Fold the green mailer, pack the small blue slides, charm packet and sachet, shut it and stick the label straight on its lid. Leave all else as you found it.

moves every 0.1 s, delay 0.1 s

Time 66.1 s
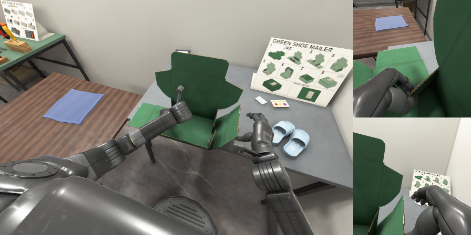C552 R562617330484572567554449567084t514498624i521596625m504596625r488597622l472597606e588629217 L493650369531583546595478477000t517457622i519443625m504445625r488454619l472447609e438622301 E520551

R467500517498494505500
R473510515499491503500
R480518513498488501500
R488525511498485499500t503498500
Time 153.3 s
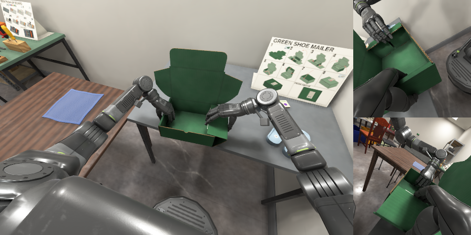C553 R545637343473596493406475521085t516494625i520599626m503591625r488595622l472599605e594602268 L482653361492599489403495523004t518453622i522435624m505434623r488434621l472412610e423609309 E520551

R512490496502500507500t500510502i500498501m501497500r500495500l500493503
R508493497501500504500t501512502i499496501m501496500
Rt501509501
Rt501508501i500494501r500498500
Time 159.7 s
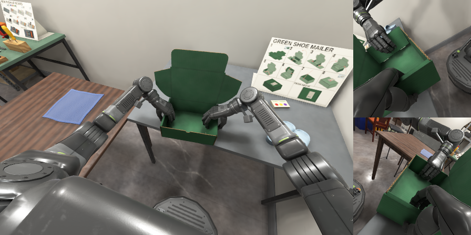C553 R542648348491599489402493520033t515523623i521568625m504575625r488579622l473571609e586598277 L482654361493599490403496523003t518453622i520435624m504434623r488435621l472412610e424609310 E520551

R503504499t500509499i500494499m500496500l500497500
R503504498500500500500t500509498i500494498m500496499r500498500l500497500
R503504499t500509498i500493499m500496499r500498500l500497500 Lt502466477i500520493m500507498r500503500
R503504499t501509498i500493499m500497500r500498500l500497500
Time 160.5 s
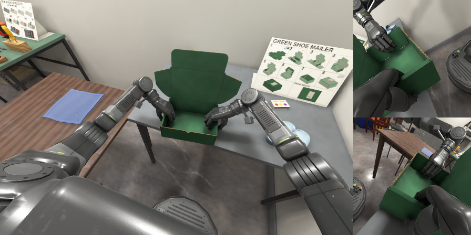C553 R544650348492599489402494520015t516534622i521563625m504566624r488574622l473565609e586598277 L482654361493599490403496523003t518452622i520434624m504434623r487435622l472413610e424609310 E520551

R505507498500505500500t501512497i500487496m500497499r500497499l500498500
R505506498500504500500t501512497i500486496m500497500
R504506498t501513496i499484495m500496499r500498500l500498500
Rt501513496i499484494m500495499
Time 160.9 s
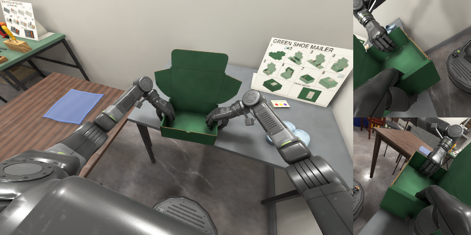C553 R545650348491599490403494524009t515538622i521561625m504564624r488571621l473564609e588599276 L482654361493599490403496523003t518452622i520434624m504434623r487435622l472413610e424609310 E520551

Rt501514495i499483494m500495499r500498500
Rt502515495i499483494l500498500
Rt502516494i499482493m500495498r500498500
Rt502517493i499482493m500495498r500498500l500497499
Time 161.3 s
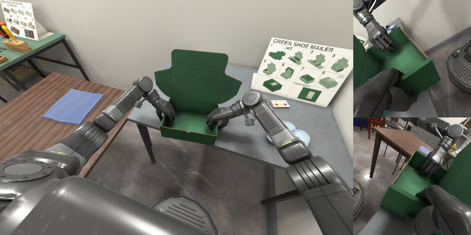C553 R545650348491599490403494524006t515538621i521559625m504561624r488569621l473563609e588599275 L482654361493599490403496523003t518452622i520434624m504434623r487435622l472413610e424609310 E520551

Rt502518493i499481493m500495498r500498500
hold
Rt502519492i499481492m500495498r500498500l501498500
Rt502521491i499480491m500494498r500497500
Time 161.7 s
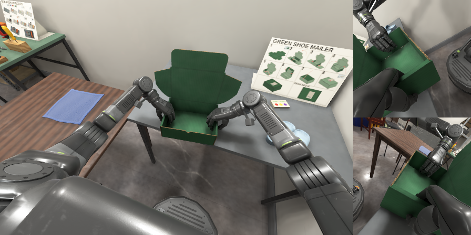C553 R545650348491599489403494524004t515540621i521557625m504560623r488567621l473561609e588599275 L482654361493599490403496523003t518452622i520434624m504434623r487435622l472413610e424609310 E520551

Rt503522491i498479491m500493498
Rt502523489i495479490r500497500
Rt502525489i496478490m500493497r500497500l500498499
hold
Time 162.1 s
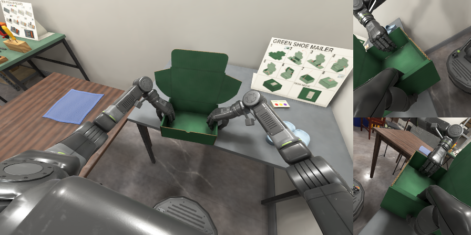C553 R545650348491599489403494524003t515539622i518557625m504559624r488564621l473561609e588599275 L482654361493599490403496523003t518452622i520434624m504434623r487435622l472413610e424609310 E520551

Rt504526488i501477489r500497499
hold
Rt503527487i498476488m501492496r500497499l500498500
R501506499t504526487i500479490r500498500
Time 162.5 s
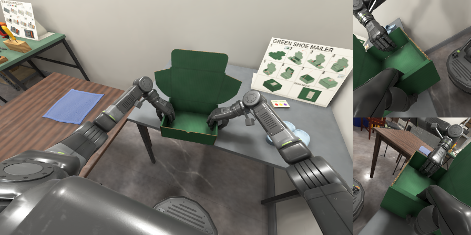C553 R545650348491599489403494524003t515540622i519557625m504559624r488561620l473561609e588599276 L482654361493599490403496523003t518452622i520434624m504434623r487435622l472413610e424609310 E520551

R501511499t503521491i500481492m501493497r500499500
R501517499t502517493i499484493m500494497 Lt501467477
R501521498499501499500t503519492i499486494m500497499l499499500
R502523499t503517493i502487495m500498499
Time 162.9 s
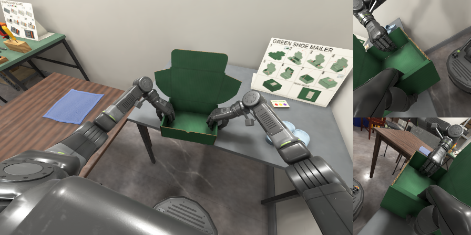C552 R545651348491599490403493524003t515539622i519556625m504558623r488560620l473560609e587600276 L482654362493599490403495523003t517452622i520434624m504434623r487435622l472413610e424609311 E520551

R502522498t502516494i501489496m500499500
R502518498t502515495r500500501
R502518497t501514495i499489496
R502519497i499490496
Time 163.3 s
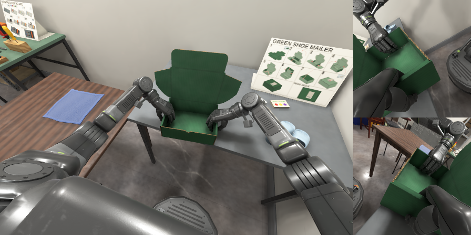C553 R545653349492599491403494524004t516539622i522557625m504559623r488560620l473560609e587600276 L482654362493599490403495523003t517452622i520434624m504434623r487435622l472413610e424609311 E520551

Rt501514495m500499500r500499500
R502519497
R502520497t500513495r500499500
Ri499491497r500499500
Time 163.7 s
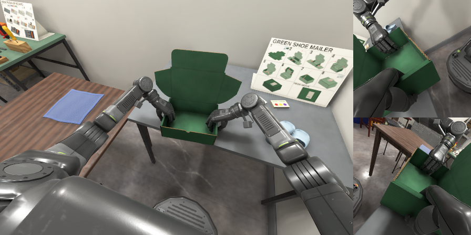C552 R545654349492599492403494524004t517538622i522556624m504559623r488560621l472560609e587600276 L482654362493599490403495523003t517452622i520434624m504434623r487434622l472413610e424609311 E520551

hold
Rr500499500l501499500
hold
hold
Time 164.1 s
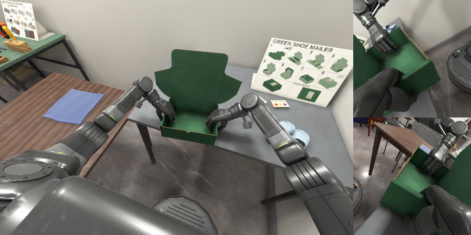C552 R545654349492599493403494524004t517538622i522556625m504559623r488559621l472560609e587601276 L482654362493599490403495523003t517452622i520434624m504434623r487434622l472413610e424609311 E520551

Rt500510497i499493498
Rt500503499i500498499l501500500
Rt500499500i500501500m500501500r500501500l500501500
Rt500499500m500502500r500502500l500502500
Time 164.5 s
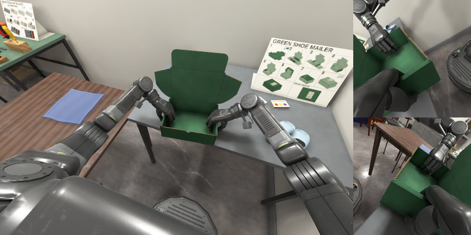C552 R545654349493599493403494524006t517536622i522556625m504558623r488559621l472560609e587601276 L482654362493599490403496523003t517452622i520434624m504434623r487434622l472413610e424609311 E520551

R503517496495501501500i500501500
Ri500501500m500501500
hold
Rm500499500
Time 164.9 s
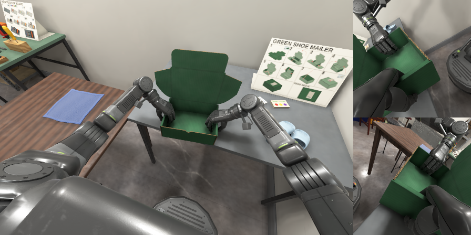C553 R545655349492600494403494524009t517534623i522557625m504560623r488561621l471561609e587601275 L482654362493599490403496523003t517452622i520434624m504434623r487434622l472413610e424609310 E520551

Rt500502499
Rt500503499
hold
hold
Rt499504499
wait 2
R504509495 L500501500
R504504495t499504499 L500500500
R504500495t500504499 L501499499500500500500
